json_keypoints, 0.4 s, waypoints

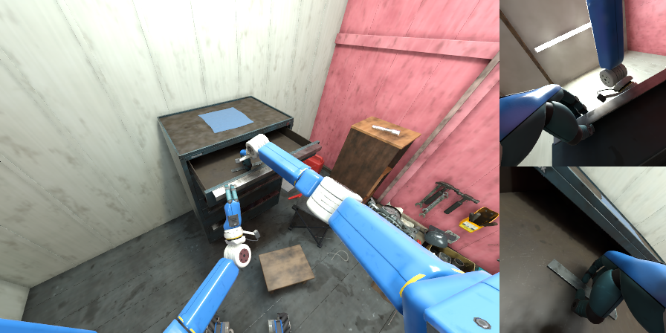R 753 -3 852, 0 0 -100, 95 32 0, 7, tips 17 32 106, 18 63 108, 7 45 62. L 555 61 918, 97 22 2, 2 1 -100, 12, tips 16 -34 123, 22 -61 125, 5 -62 125. Base. Head -2 41. Camera 137 -1 1404, 75 -2 -66, -3 -100 0
{"right": {"points": [753.6, -2.3, 972.4, 740.6, -7.0, 852.4, 766.2, 1.5, 852.4], "thumb": [16.7, 32.1, 106.4], "index": [17.6, 62.7, 108.4], "middle": [6.6, 45.4, 62.2]}, "left": {"points": [438.5, 34.0, 914.8, 555.8, 61.0, 901.5, 555.0, 60.8, 933.9], "thumb": [16.5, -34.2, 123.1], "index": [22.4, -61.3, 124.7], "middle": [4.7, -61.9, 124.7]}, "base": [0.0, 0.0, 0.000], "head": [-0.031, 0.719]}

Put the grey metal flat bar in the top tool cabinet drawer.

{"right": {"points": [753.8, -3.4, 968.3, 740.1, -8.3, 848.4, 767.2, 0.7, 848.3], "thumb": [16.3, 29.3, 106.8], "index": [17.4, 64.5, 108.1], "middle": [6.6, 44.9, 62.6]}, "left": {"points": [438.1, 32.0, 914.8, 555.2, 58.7, 905.7, 555.0, 58.7, 925.9], "thumb": [21.7, -60.2, 111.5], "index": [20.2, -42.0, 116.9], "middle": [4.3, -51.5, 120.1]}, "base": [0.1, 0.0, 0.000], "head": [-0.030, 0.720]}
